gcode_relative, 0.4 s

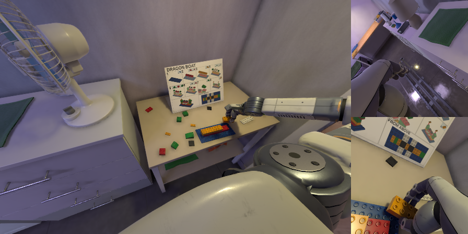R 369 -558 60, 0 0 -100, 85 -52 0, 26, tips 15 25 124, 24 66 125, 6 66 125, -10 42 56, -22 41 51. L 323 242 522, -5 4 -100, -45 -89 -2, 96, tips 15 12 123, 21 -106 124, 4 -106 125, -13 -107 122, -28 -104 102. Base. Head -29 48. Camera 119 -38 600, 58 -33 -74, -49 -87 0

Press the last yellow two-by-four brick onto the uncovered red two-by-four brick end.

T1 G91 G1 X-19.3 Y23.5 Z1.3 A-0.2 B0.0 C13.5 S11.0
